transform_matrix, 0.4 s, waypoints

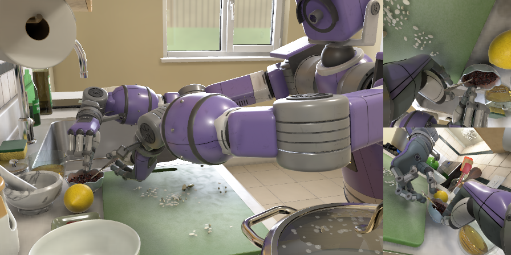R 665 -111 44, 11 48 -87, 19 85 50, 0, tips 15 38 124, 17 52 126, 6 44 69, -10 41 61. L 599 -91 62, 59 -79 -12, 42 17 89, 14, tips 15 -32 125, 24 -61 126, 6 -62 125, -10 -40 66. Camera 630 708 360, -25 -93 -27, -97 26 1
right matrix: -0.975 0.191 0.113 0.665 0.222 0.846 0.485 -0.111 -0.003 0.498 -0.867 0.044; gripper: 0.000; thumb: 0.015 0.038 0.124; index: 0.017 0.052 0.126; middle: 0.006 0.044 0.069; ring: -0.010 0.041 0.061
left matrix: 0.688 0.415 0.595 0.599 0.582 0.173 -0.794 -0.091 -0.433 0.893 -0.123 0.062; gripper: 0.014; thumb: 0.015 -0.032 0.125; index: 0.024 -0.061 0.126; middle: 0.006 -0.062 0.125; ring: -0.010 -0.040 0.066

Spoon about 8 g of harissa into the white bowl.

right thumb: 0.016 0.044 0.123; index: 0.018 0.047 0.124; middle: 0.006 0.044 0.068
left gripper: 0.000; thumb: 0.015 -0.040 0.125; index: 0.024 -0.052 0.126; middle: 0.006 -0.054 0.125
